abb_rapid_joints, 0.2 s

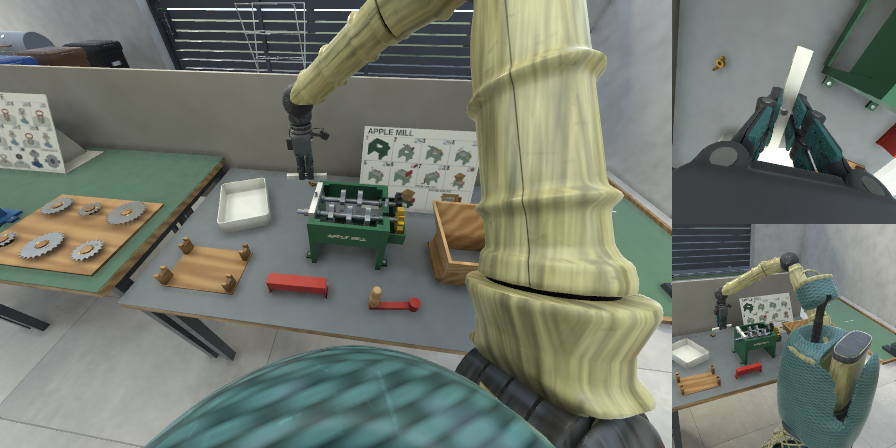R joints 137 14 24 93 -33 -55 137, 802 -148 161, -1 0 -100, -96 29 0, 15. Torso joints 511. Base. Head -19 46. Camera 127 -26 600, 66 -23 -72, -32 -95 0
MoveAbsJ [137.2,14.0,23.9,92.9,-32.8,-54.6,137.1], vmax, fine, tool0;
g_MoveTo 15.3;
Set_torso [510.7];
Set_base [0.0,0.0,0.0];
Set_head [-18.9,45.8];

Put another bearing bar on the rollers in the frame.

MoveAbsJ [140.8,17.2,25.7,94.9,-34.7,-58.2,129.9], vmax, fine, tool0;
g_MoveTo 0.5;
Set_torso [511.7];
